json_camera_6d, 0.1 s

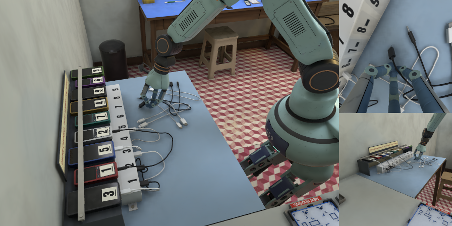R -75 -37 1013, -29 79 54, 87 -1 49, 0, tips 0 -10 147, -2 7 146, -6 -3 148. Base. Camera 672, 0 -75 -66
{"arm": {"position": [-0.075, -0.037, 1.013], "rotation": [-0.389, -0.611, 0.690, 0.874, -0.009, 0.486], "gripper": 0.000, "thumb": [0.000, -0.010, 0.147], "index": [-0.002, 0.007, 0.146], "middle": [-0.006, -0.003, 0.148]}, "base": [0.000, 0.000, 0.000]}

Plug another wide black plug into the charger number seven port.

{"arm": {"position": [-0.072, -0.034, 1.019], "rotation": [-0.389, -0.607, 0.693, 0.884, -0.036, 0.465], "gripper": 0.021, "thumb": [0.000, 0.009, 0.136], "index": [-0.019, -0.011, 0.129], "middle": [0.021, -0.012, 0.129]}, "base": [0.000, 0.000, 0.000]}
